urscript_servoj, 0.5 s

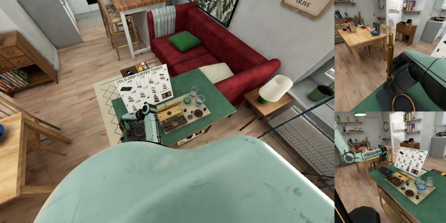R joints 27 6 91 47 -89 -33, 523 -17 125, -18 51 -84, 94 34 0, 32, tips 19 30 149, 30 81 150, 8 82 150, -13 48 80. Torso joints 839. Camera 83 -40 953, 40 -30 -86, -60 -80 0
servoj([0.4719, 0.0992, 1.5959, 0.8259, -1.5596, -0.5783])
rq_move(184)
set_thumb([0.019, 0.030, 0.149])
set_index([0.030, 0.081, 0.150])
set_middle([0.008, 0.082, 0.150])
set_ring([-0.013, 0.048, 0.080])
set_torso([0.839])

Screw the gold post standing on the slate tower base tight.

servoj([0.4720, 0.1040, 1.5902, 0.8246, -1.5596, -0.5790])
rq_move(209)
set_thumb([0.019, 0.035, 0.149])
set_index([0.030, 0.074, 0.150])
set_middle([0.008, 0.075, 0.150])
